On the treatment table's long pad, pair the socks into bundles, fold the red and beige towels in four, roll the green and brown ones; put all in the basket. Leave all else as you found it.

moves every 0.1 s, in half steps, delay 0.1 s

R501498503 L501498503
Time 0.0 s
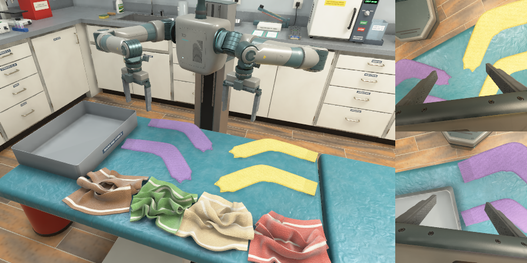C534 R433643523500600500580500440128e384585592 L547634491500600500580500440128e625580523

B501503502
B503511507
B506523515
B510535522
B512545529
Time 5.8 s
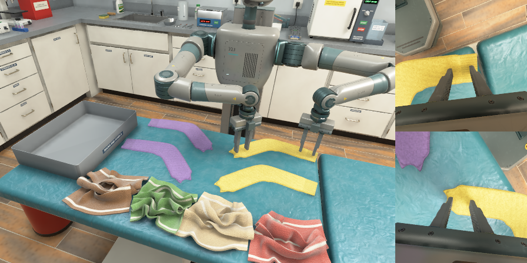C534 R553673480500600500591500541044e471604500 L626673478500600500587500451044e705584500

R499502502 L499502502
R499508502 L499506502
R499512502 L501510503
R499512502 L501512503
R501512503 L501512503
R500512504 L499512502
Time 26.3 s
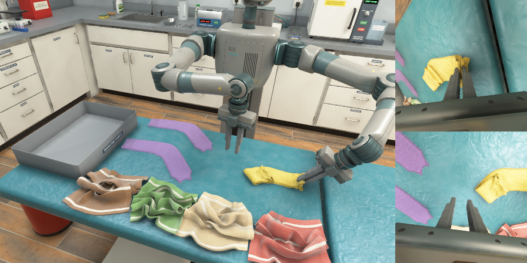C534 R535649449500600500583500444030e470595500 L603673432450582528572557460007e686593479

R421496523501542498500
R436498518500534500500
R458498513
R478498507500510500500
hold
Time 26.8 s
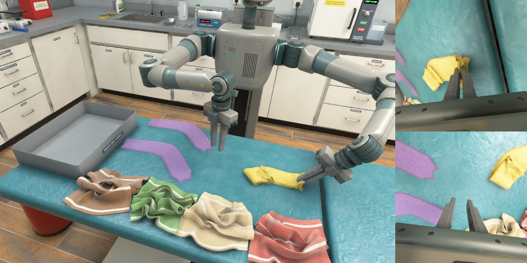C534 R522649453500600500567500426030e456593505 L603673432450582528572557460007e686593479

hold
R498498503
hold
R498498503500502500540 L498496503
R494498506500504500540 L497486505499500497500
R488498507500508500540 L494472506497498493500
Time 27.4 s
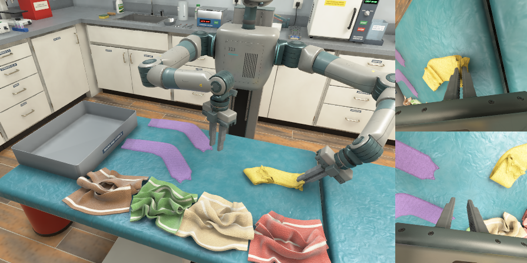C534 R521648453500600500566500425063e456594506 L603673432450582528572557460007e686593479

R482496510500512500540 L488454507493496488500e499464497
R475496513500514500540 L485442509491494485500
R472496513500516500500 L479440510489494481500
R472496513500518500500 L476444511490492479500
R474496511500516500500 L474452511491490477500
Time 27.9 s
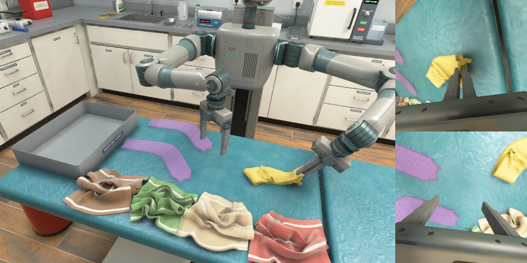C534 R518648454500600500559500420112e453594507 L601664433457588522578548459007e686587480

R476496511500514500500 L471458512491486477500
R478496512500512500500 L468464513492482476500
R479496510500512500500 L464466515492480476500
R482496510500510500500 L460468514494480477500
R482496510500510500500 L459470516494480477500
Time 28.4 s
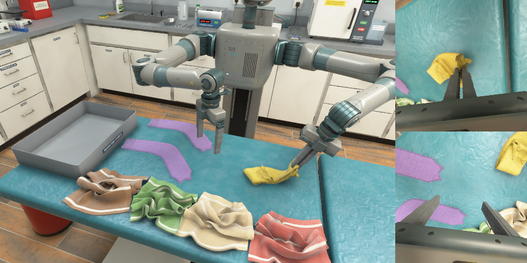C534 R513648456500600500551500414112e448594510 L594656436471595512589531467007e682577477

R482496510500510500500 L457474515492480476500
R482496510500510500500 L457478515492480476500e440456468
R483496508500510500500 L457482515492480476500
R483496508500510500500 L459488516492480476500
R483496508500510500500 L460492514495480475500
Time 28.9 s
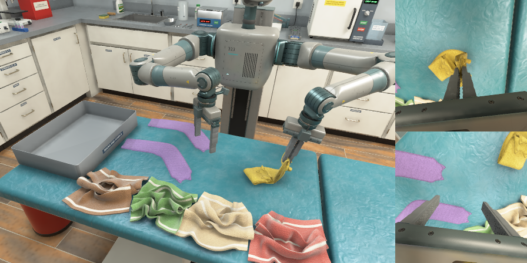C534 R510647458500600500545500411112e446594512 L585652439486599504597514478007e671569471

R483496508500508500500 L461498513496478476500
R482496510500508500500 L461502508498478477500
R480496509500508500500 L462506507498476477500
R482496510500508500500 L462508507498476477500
R483496508500508500500 L462510504498476477500
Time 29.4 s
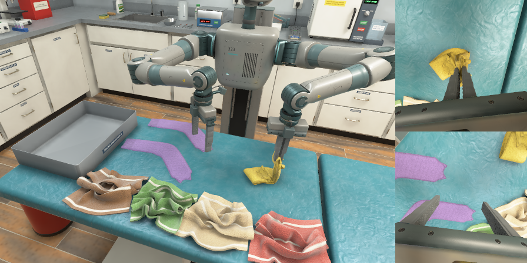C534 R506647459500600500539500408112e443594513 L578653440502600501600498493007e655564465

R483496508500508500500 L460514503500478478500
R484496506500508500500 L461518501501478477500
R486496507500508500500 L461520501501478477500
R488496507500508500500 L462520499499476476500e399500480
R490498505500506500500 L461524498500476478500e398508481
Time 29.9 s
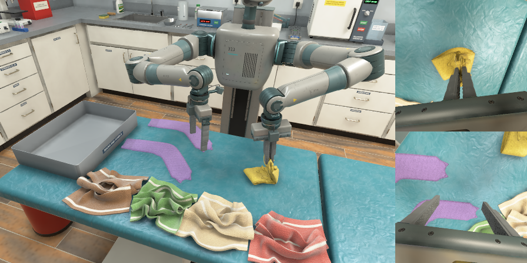C534 R503647460500600500534500406112e441594515 L570657440517598503598482509007e637564460

R492498505500506500500 L459530497501478477500e389516483
R492498505 L459538497504478476500
R495498504500504500500 L458544494504480476500
R495498504500504500500 L464542493503482481500
L472538496503484485500
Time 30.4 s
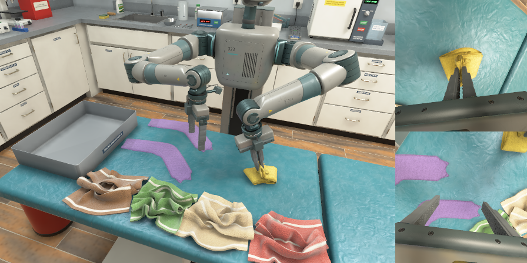C534 R502647460500600501531501405112e440594516 L562665439532594508592467523007e616568458

L482524498501490491500
hold
hold
hold
hold
hold
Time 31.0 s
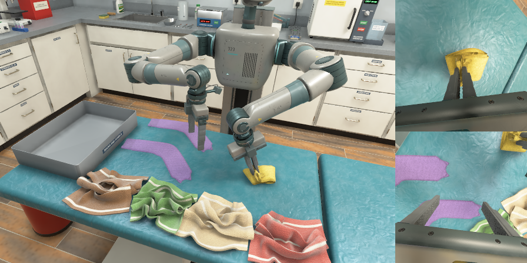C534 R501647461500600501530501405112e439594516 L560668439535593510589463526007e610571458

hold
L502498501
R502498501
hold
L502498501
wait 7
L497500501501500498523
L496502500
L494502501
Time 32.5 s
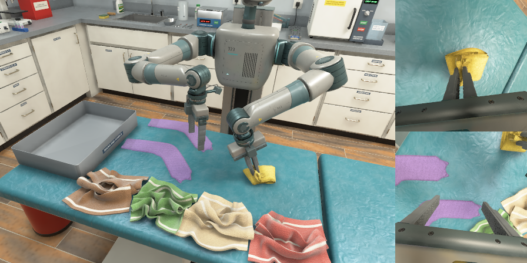C534 R502647460500600501530501405112e440594516 L560668438535593510589463526021e610572458

L497500501500500500500
hold
hold
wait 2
L491480499498500503500
L482460495497500508500
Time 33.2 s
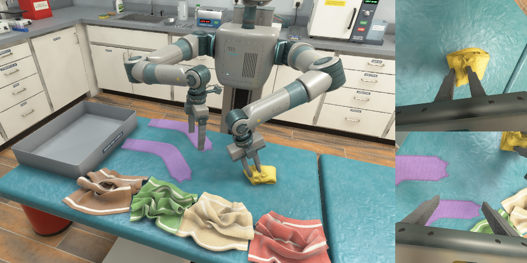C534 R502647460500600501530501405112e440594516 L559668438536593511589463526030e609572458

L478440493497502512500
L487430494496506517500e527458506
L514428497494514520500
L542432501495520523500
L574440507495526526500
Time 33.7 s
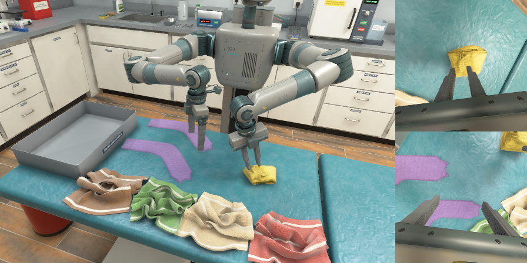C534 R501647460500600501530501405112e440594516 L558656437525597506594474522030e618563459

L597448508496528524500
L609458511498528525500
L613468513496528524500e665496540
L609478516498526518500e646502542
R501498503 L605486518500524512500e625506543
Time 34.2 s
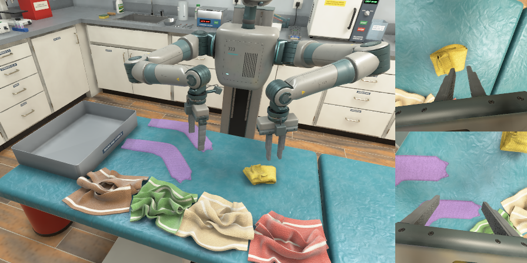C534 R502647460500600501530501405112e440594516 L579648438509600500599491503030e651560465

L601490518502524508500
L600494519501522506500
L600494519501522506500
L600496522501522506500
L602494523501522506500
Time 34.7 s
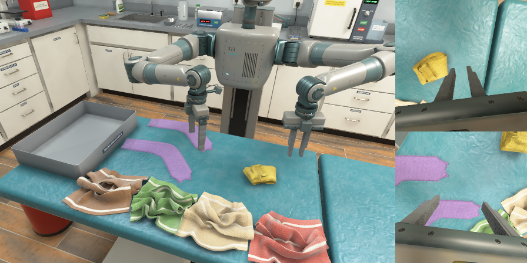C534 R502646460500600501530501405112e440594516 L599647441504600500599496488030e673563474

L601496525502524504500e592522560
L601496528502524504500e589522565
L600496526501522503500e585524567
L588496526501518503500e574526562
L572496521501514503500e557522551
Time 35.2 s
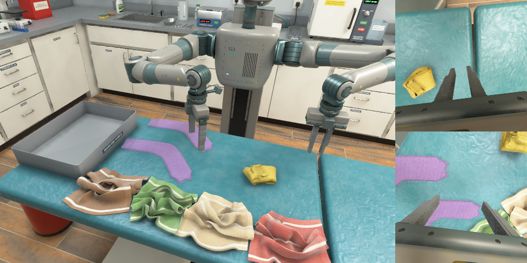C534 R502646461500600501530501405112e440594516 L619646445500600500596500473030e692568487

L545498515501510503500
L523498508
hold
hold
hold
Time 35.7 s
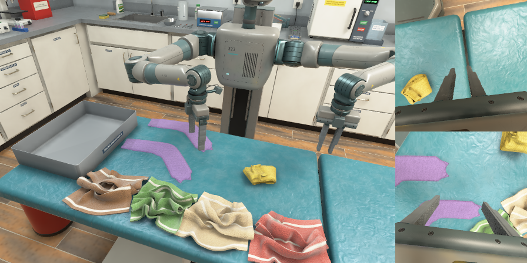C534 R502647460500600501530501405112e440594516 L625646447499600500595501468030e697570492

hold
hold
L498498503
L498496503
hold
L498496503
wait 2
R521498497498502499507
R545498489498504499500
R577500481500506500500
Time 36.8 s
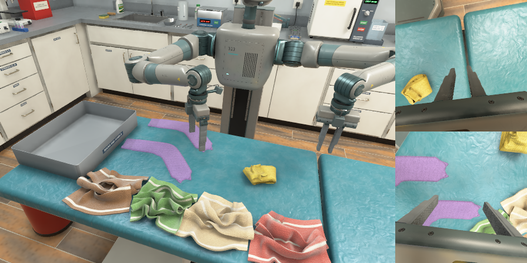C534 R504646460500600500530500405119e441594515 L625646447499600500595501468030e697570492

R598502473500508500500e583492446
R612502470500510500500
R615502470498510499500
R614502471498510499500
R611506472498508499500
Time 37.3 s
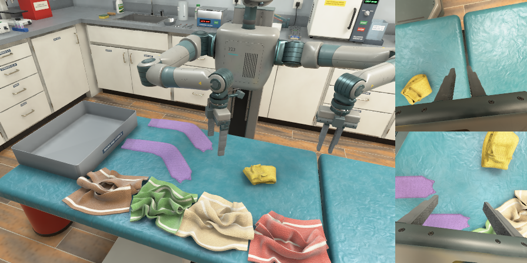C534 R523647454500600501524501403119e455593506 L625646447499600500595501468030e697570492

R611508472500508500500
R608508472500508500500
R606510473497510501500
R602512475497510501500
R603524474498510499500
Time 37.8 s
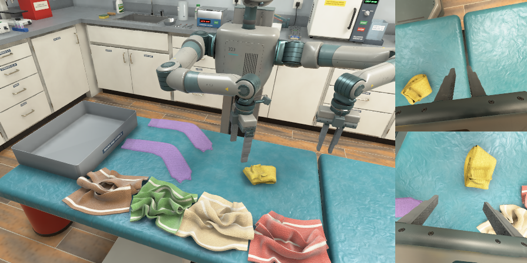C534 R547649447500600501518501402119e479594497 L625646447499600500595501468030e697570492

R605538475498512499500e606512483
R597558475498514499500
R585572479497514501500
R561588487498510499500
R538594493498506499500
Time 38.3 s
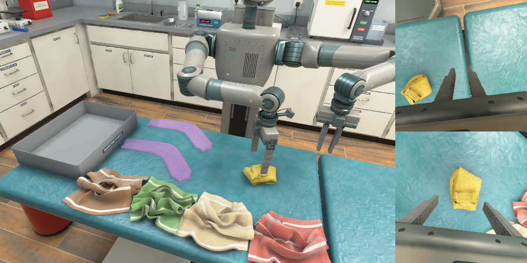C534 R565661442499600501509501400119e498599494 L625646447499600500595501468030e697570492

R517592496
R507578500
R503552502
hold
hold
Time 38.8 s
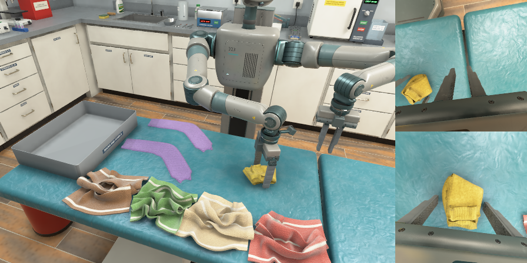C534 R567675441500600500508500400119e501607495 L625646447499600500595501468030e697570492

hold
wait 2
R499498502
R499498502500500500497
hold
R499498502500500500497
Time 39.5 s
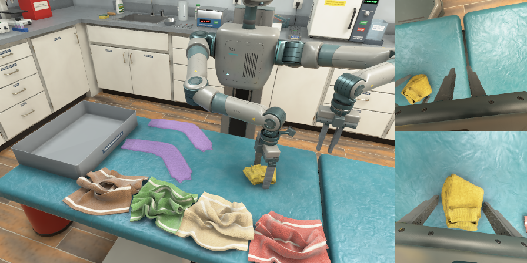C534 R567676441500600500508500400116e501607495 L625646447499600500595501468030e697570492

hold
R498498503500500500497
hold
R498498503500500500497
hold
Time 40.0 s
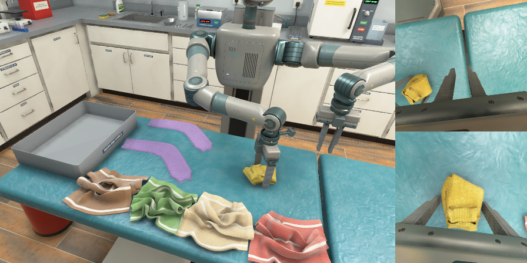C534 R567676441500600500508500400110e501607495 L625646447499600500595501468030e697570492

R499496502500500500497
hold
R501496503498500499497
hold
R499498502500500500497
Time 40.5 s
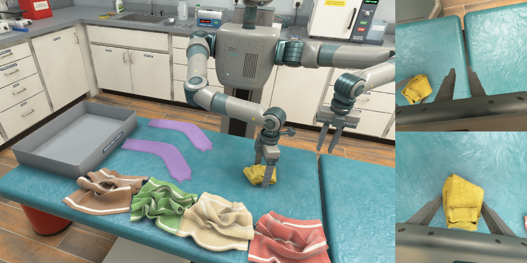C534 R567676441500600501508501400101e501607495 L625646447499600500595501468030e697570492

R499498502500500500500
R499498502500500500497
hold
R498498503500500500497
hold
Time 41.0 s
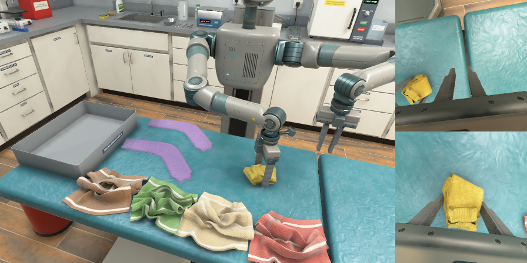C534 R567676441500600500508500400092e501607495 L625646447499600500595501468030e697570492

R499498502500500500497
R499498502
R499498502500500500497
hold
R499498502500500500497
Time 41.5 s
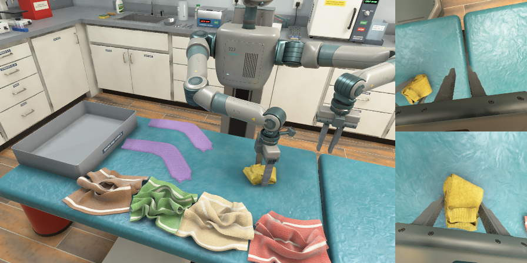C534 R567676441500600500508501400086e501607495 L625646447499600500595501468030e697570492

hold
R501498503500500500497
hold
R498498503498500499497
hold
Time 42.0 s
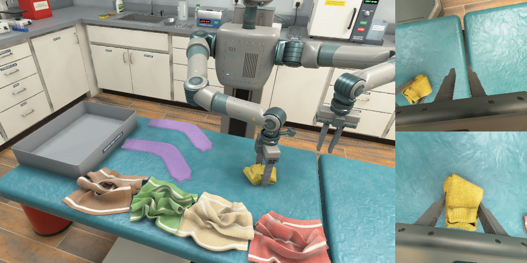C534 R568676441500600501508501400077e502607495 L625646447499600500595501468030e697570492

R498496503498500499497
R499496502500500500500
R501496503500500500497
hold
R499498502500500500497
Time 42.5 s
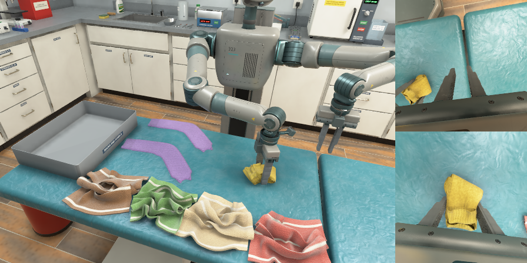C534 R567676441500600500508500400071e501608495 L625646447499600500595501468030e697570492

hold
R499498502500500500497
hold
R498498503500500500497
R498498503
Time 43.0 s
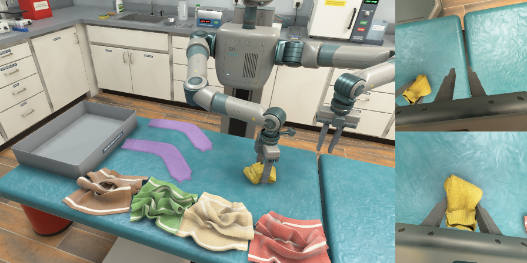C534 R568676441500600500508500400062e501608495 L625646447499600500595501468030e697570492

R498498503500500500497
hold
R499498502500500500497
hold
R499498502500500500497
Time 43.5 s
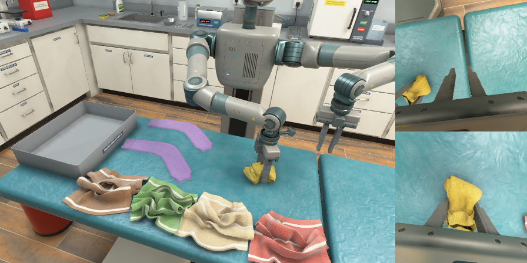C534 R567676441500600501508501400057e501608495 L625646447499600500595501468030e697570492

hold
R499498502500500500497
hold
R498498503498500499497
hold
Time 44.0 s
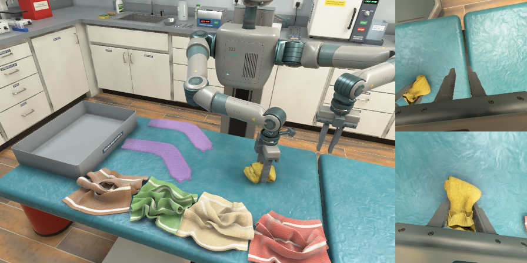C534 R567676441500600501508501400051e502608495 L625646447499600500595501468030e697570492

R498498503500500500497
R499498502500500500500
R501498503500500500497
hold
R499498502500500500497
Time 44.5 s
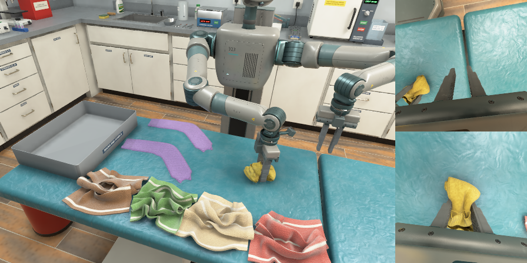C534 R567676441500600500508500400043e501608495 L625646447499600500595501468030e697570492

R499498502
R499498502500500500497
hold
R498498503500500500497
hold
